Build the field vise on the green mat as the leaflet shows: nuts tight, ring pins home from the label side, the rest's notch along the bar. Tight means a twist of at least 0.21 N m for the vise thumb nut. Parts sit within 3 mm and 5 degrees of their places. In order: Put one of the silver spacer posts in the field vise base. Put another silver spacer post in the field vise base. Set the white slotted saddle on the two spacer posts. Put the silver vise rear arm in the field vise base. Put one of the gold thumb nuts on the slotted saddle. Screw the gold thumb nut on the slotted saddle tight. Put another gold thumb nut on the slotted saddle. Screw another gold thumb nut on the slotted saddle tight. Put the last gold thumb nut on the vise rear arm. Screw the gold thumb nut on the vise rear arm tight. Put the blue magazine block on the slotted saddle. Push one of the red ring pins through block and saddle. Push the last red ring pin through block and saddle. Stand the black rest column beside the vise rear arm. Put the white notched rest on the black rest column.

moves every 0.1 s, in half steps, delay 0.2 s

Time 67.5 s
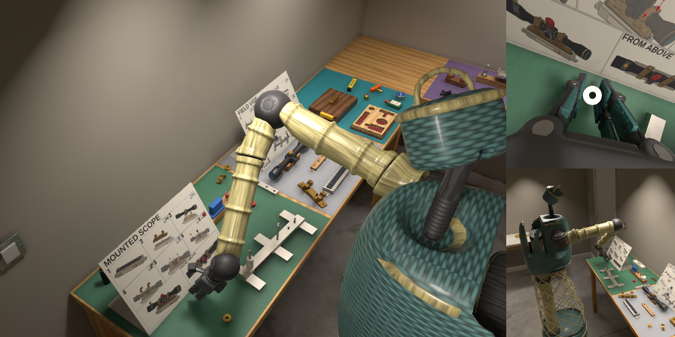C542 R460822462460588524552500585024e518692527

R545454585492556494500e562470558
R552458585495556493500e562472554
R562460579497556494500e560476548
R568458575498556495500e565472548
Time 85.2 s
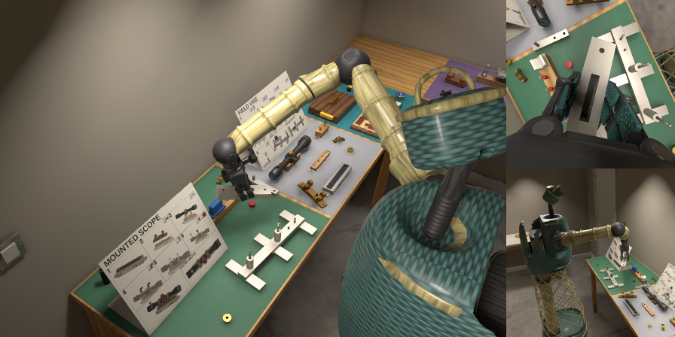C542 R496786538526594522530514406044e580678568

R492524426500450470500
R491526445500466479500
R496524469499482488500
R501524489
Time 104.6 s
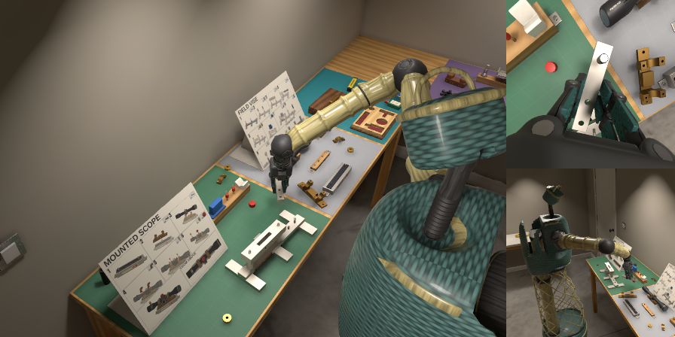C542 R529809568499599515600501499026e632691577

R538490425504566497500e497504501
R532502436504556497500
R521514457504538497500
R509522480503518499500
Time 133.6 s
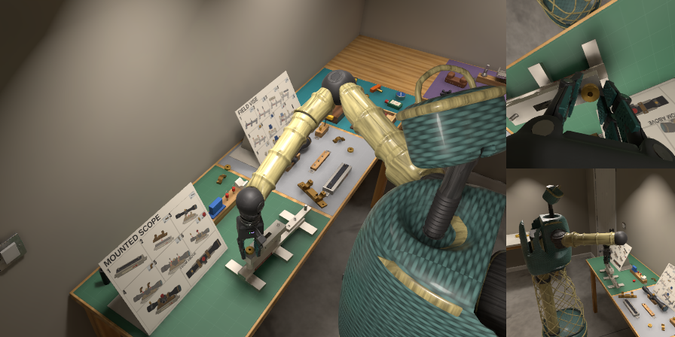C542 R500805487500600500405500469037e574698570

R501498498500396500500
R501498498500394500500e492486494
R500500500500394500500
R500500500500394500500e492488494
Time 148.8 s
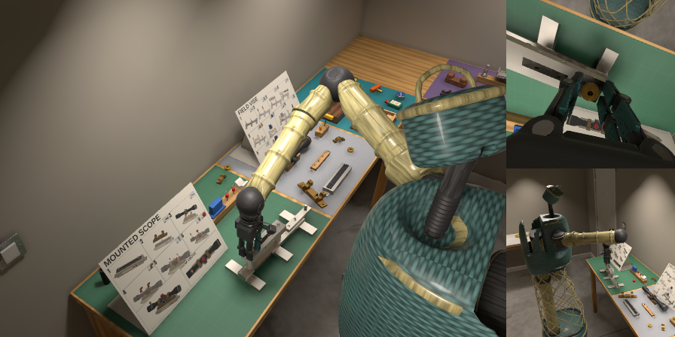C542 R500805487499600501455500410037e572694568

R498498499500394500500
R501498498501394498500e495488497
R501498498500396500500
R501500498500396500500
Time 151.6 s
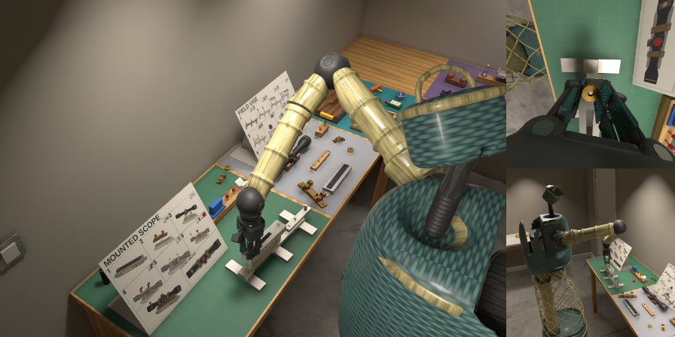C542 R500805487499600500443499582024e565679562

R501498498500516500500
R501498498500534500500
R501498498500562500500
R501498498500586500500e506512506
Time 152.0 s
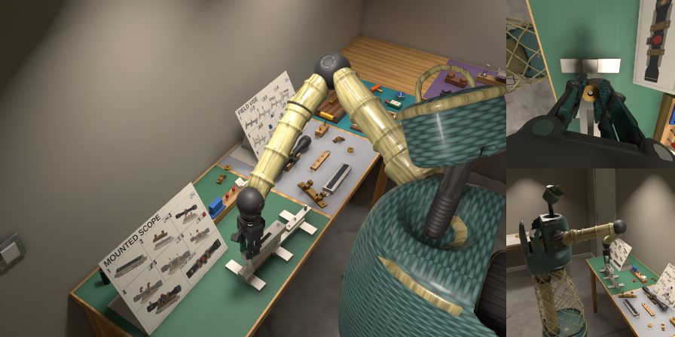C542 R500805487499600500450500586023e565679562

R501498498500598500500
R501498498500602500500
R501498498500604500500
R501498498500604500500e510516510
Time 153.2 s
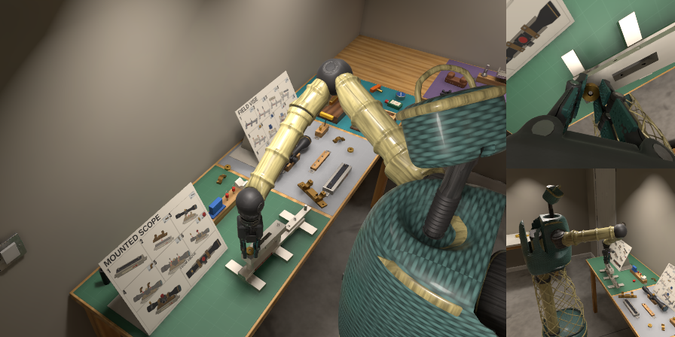C542 R500805487500600500600500498023e568686565

R500498500499606502500
R500498500501606503500e511514508
R500496500502606501500
R500496500502606501500
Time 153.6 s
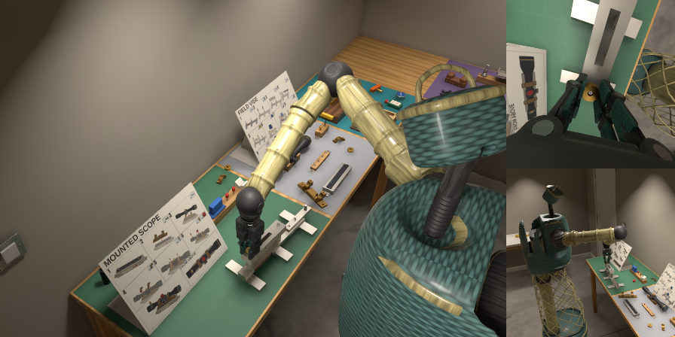C542 R500805487500600500562500421023e570690567

R498496499502606501500e508516506
R500496500502604501500
R500496500502604501500
R500496500502606501500
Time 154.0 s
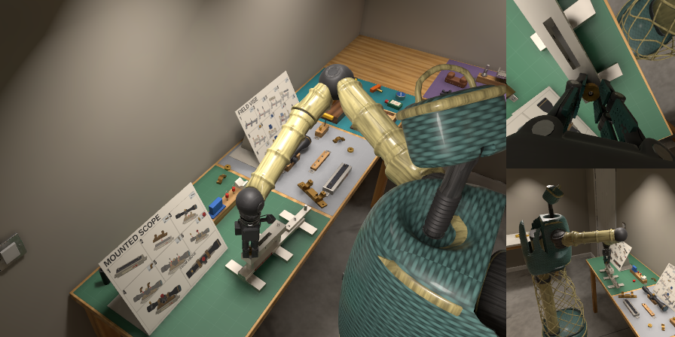C542 R500805487500600500497500400023e571693568

R500496500502606501500e510516507
R500496500502606501500
R500496500502606501500
R501496498500606500500
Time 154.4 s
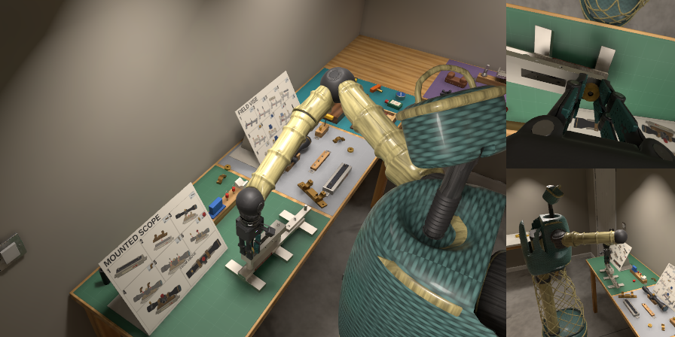C542 R500805487500600500421500439023e573697569

R501498498500470500500e500496500
hold
hold
hold
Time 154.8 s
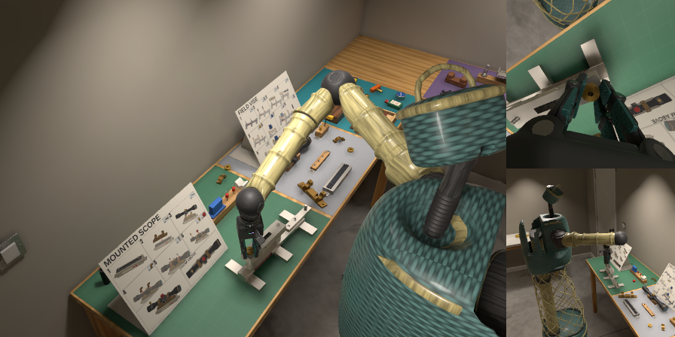C542 R500806487500600500403500474024e573698569

hold
R501498498500498500520
hold
hold
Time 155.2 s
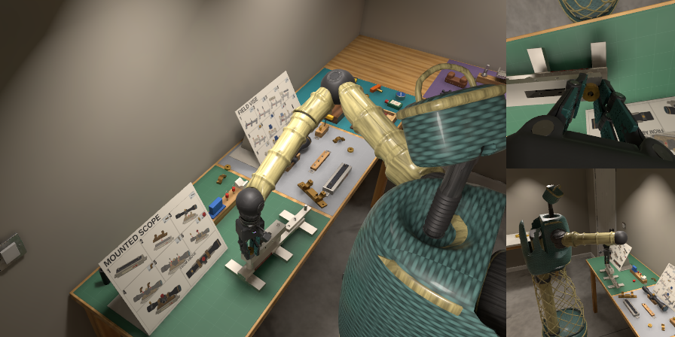C542 R500805487500600500412500452024e573697569

R500498500
hold
hold
R501490498
R501470498
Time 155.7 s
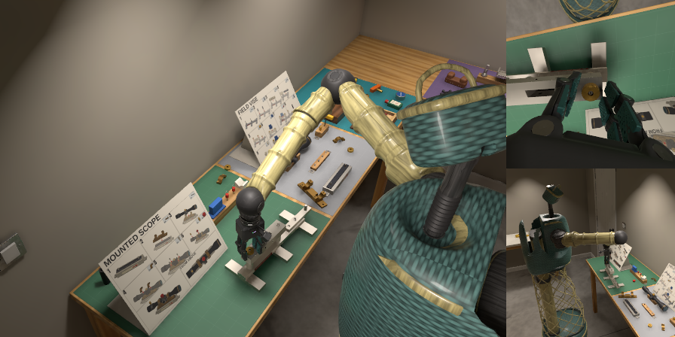C542 R500805487500600500412500452044e573697569

R497454510500494500503
R493452539500480500500
R487464570500468500500
R484488593501458498500e558496520
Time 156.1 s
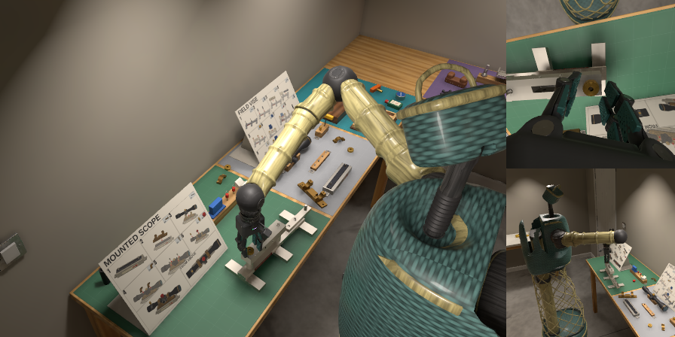C542 R500800488499600500413500450045e575694569

R484506602499452497500
R482512606498450499500
R480512605500450500500
R481512603502452501500
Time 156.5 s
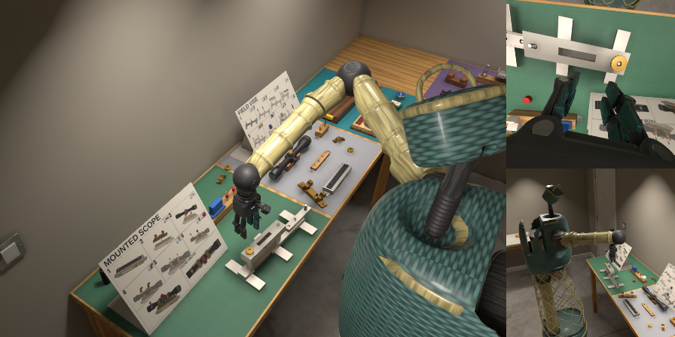C542 R497796506500600500432500427047e586692573

R481512603502452501500
R483512604503450499500e528514508
R483512604501450498500
R482512606500450500500
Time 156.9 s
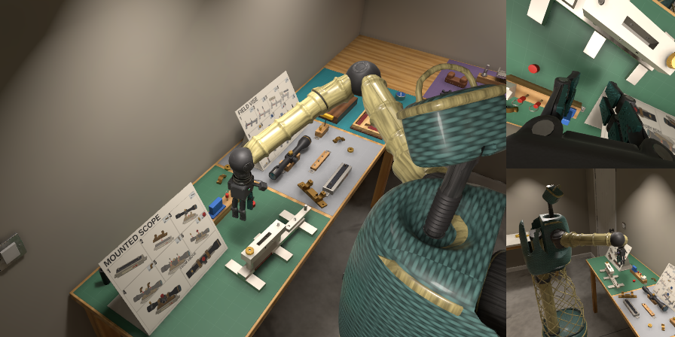C542 R493798529500600499462499407047e594693575

R480510605502450501500
R481510603502450501500
R481510603500450500500
R483512604500450500500
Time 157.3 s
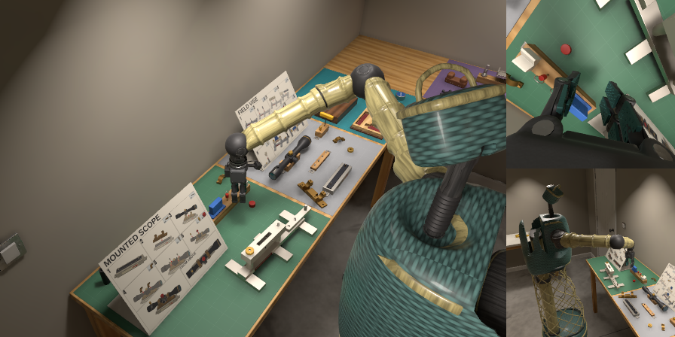C542 R488801555500600499504499400047e597697576

R483512604502450501500e493524501
R481510603502450501500
R481512603502452501500
R478510604502452501500
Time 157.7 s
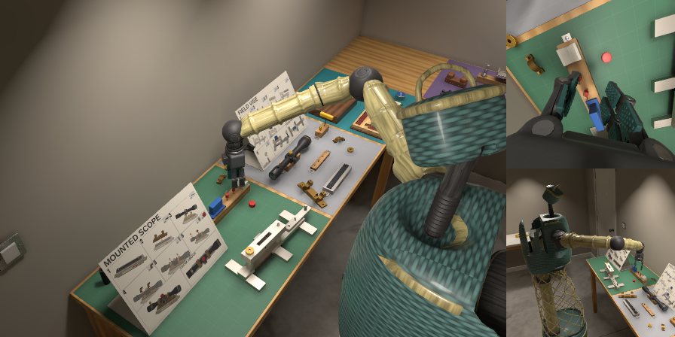C542 R485803575500600499536499407047e596700576

R481512603500450500500
R481510603500450500500
R482512601502450501500
R481512599502452501500
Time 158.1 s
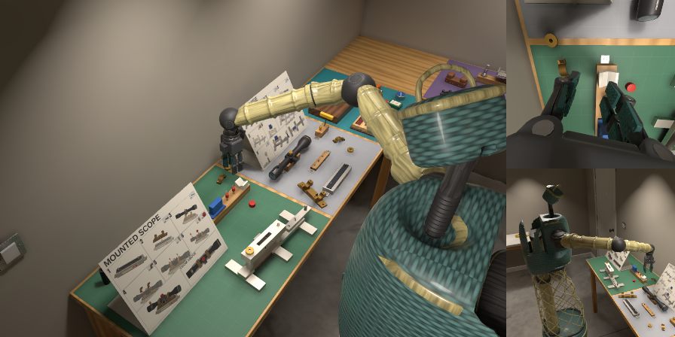C542 R481806598500600499567499426047e591705575

R483518586502458501500
R487524559502472501500
R492530532503484499500
R497528510
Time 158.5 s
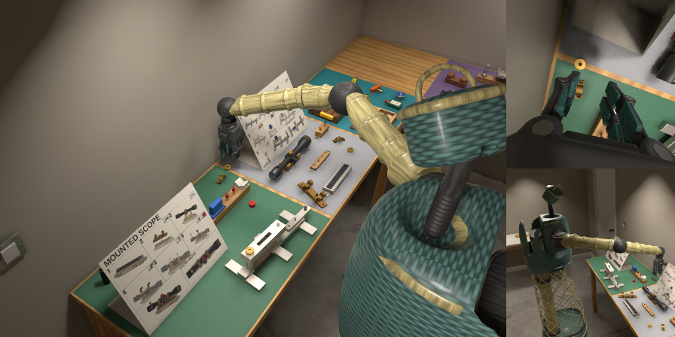C542 R477809620500600499588499453047e581712573

R498520499
R499514497502500501500
R499508497
R499504497
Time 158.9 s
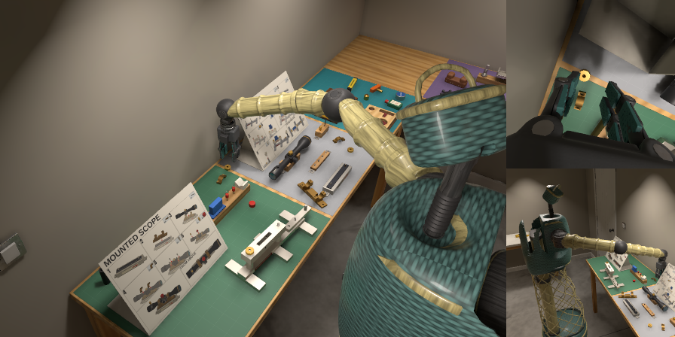C542 R476815624501600499592499460047e576717571

hold
hold
hold
hold
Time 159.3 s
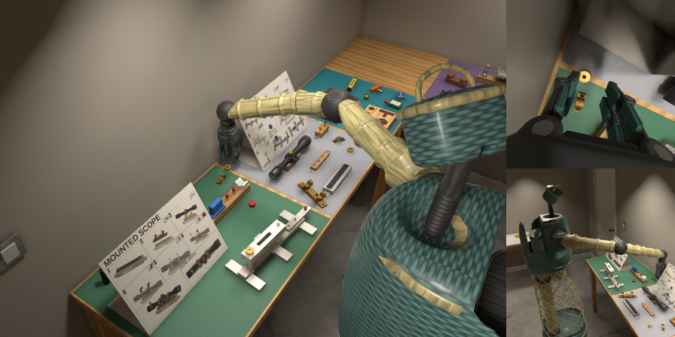C542 R476816624500600500592499460047e576717571

R489516503
R481532510
R480542507
R488544505
R496542500
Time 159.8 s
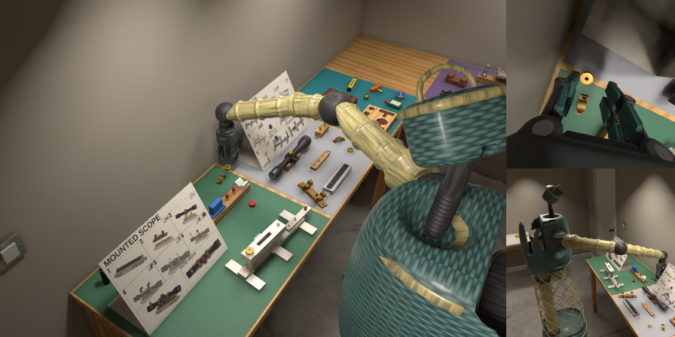C542 R474819625500600500592499460047e572720569

R501536498
R501528498502500501500
R501522498
R500514500
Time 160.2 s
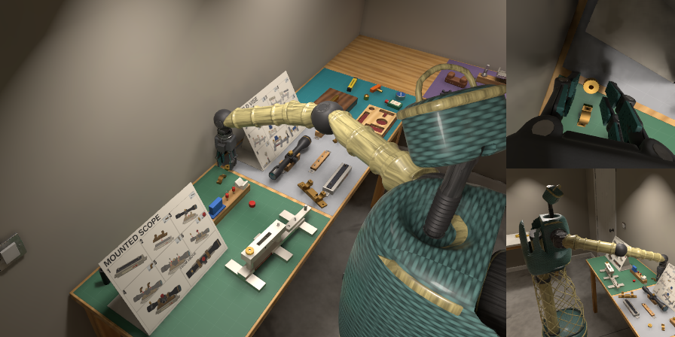C542 R473829626500600500592499460047e568727566

R500508500
hold
hold
hold
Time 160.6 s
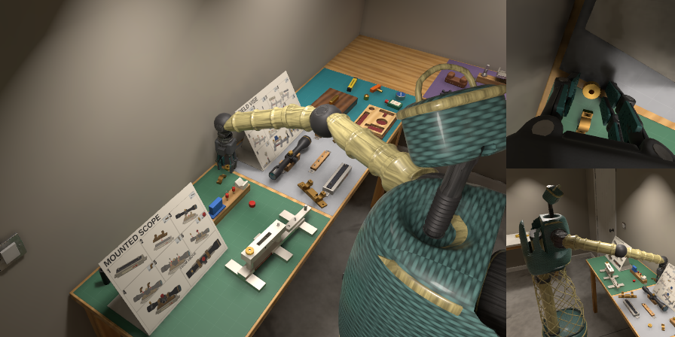C542 R473833626500600500592500460047e567729565

R501500498
hold
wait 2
R499498497500500500460
R499498497500500500460
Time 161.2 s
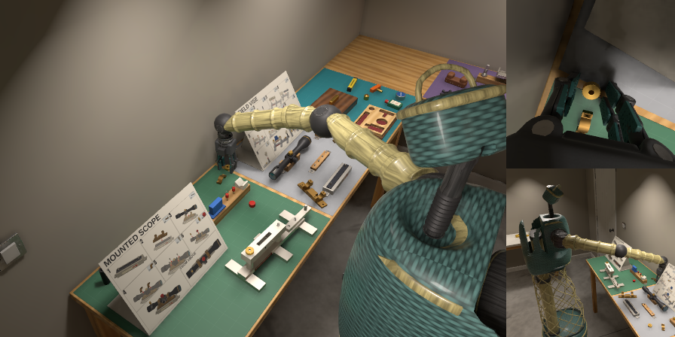C542 R473833626500600500592500460047e567729565

R500498500500500500460
R500498500500500500473
hold
hold
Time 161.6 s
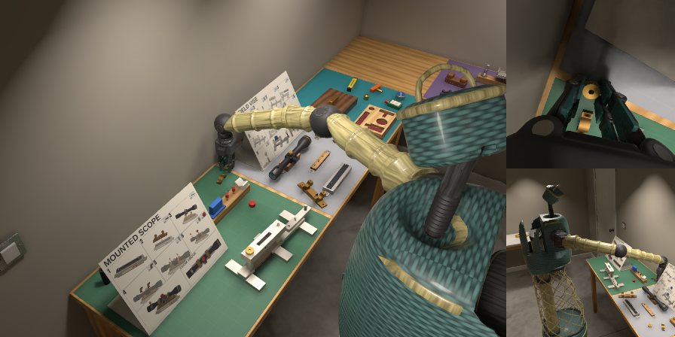C542 R473833626500600500592500460026e567729565

R501486498
R501462498
R507440483500494500500
R519428456500486500500
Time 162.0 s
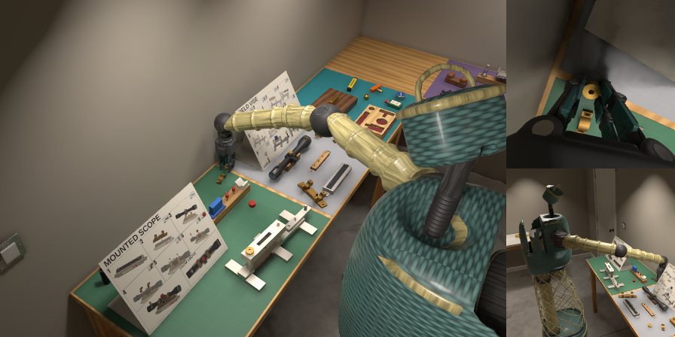C542 R473830626500600500592500460026e568727566

R532436431500478500500
R541452415497472501500
R546466406496468500500
R546470402498468499500
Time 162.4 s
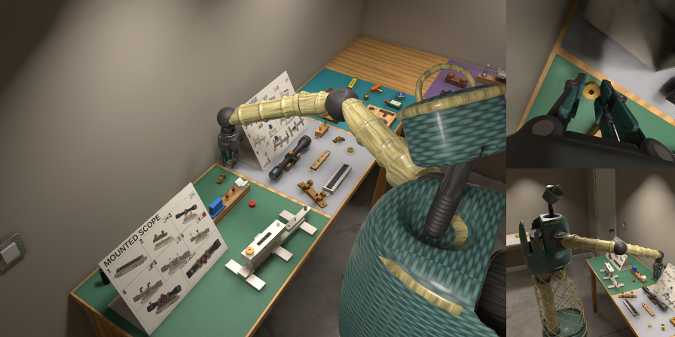C542 R479817613499600501597501474026e584714574

R546470402498468499500
R547470400496466498500
R546470402496466498500
R546472402498468499500
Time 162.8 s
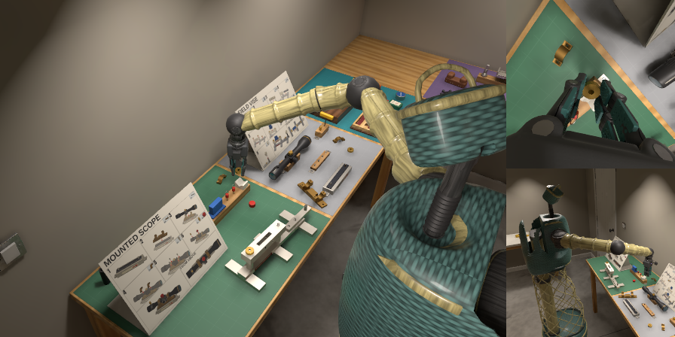C542 R489811593499600501600501498026e600706577

R548472403498468499500
R546470402498466499500
R546470402498466499500e542490502
R546472402498468499500e540492501
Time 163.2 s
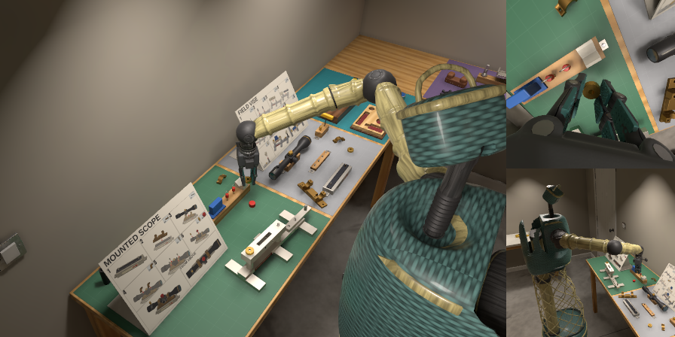C542 R498806575499600501598501519026e609702578

R546472402498468499500e534494500
R546470402499466497500e531492501
R548472403499466497500
R546472402498468499500
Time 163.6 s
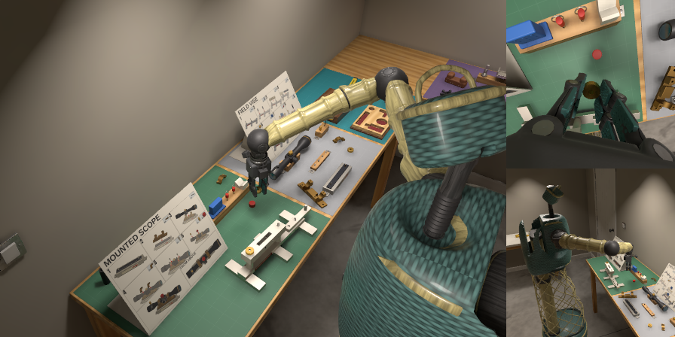C542 R508800554499600501591501542026e618700578

R546472402498468499500
R546472402498468499500
R544476406498468499500
R541484415499470497500e500500500
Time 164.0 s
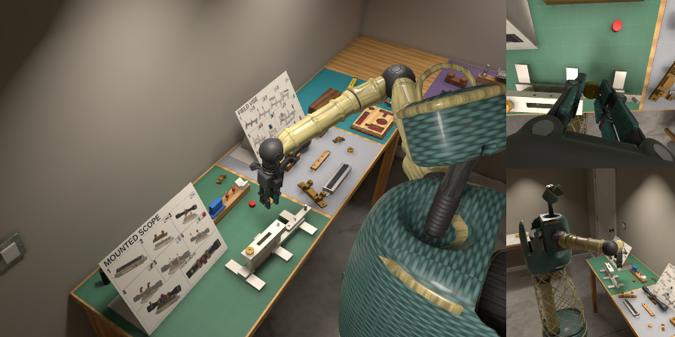C542 R520793531499600501576500565026e624697578

R530502436499478497500
R513522468
R502530492
R500528500
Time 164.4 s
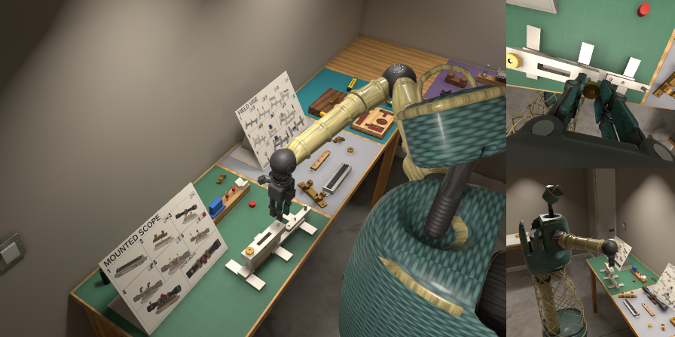C542 R526793517499600501565500576026e623698578

R500520500
R501512498
R499506497
R498504499
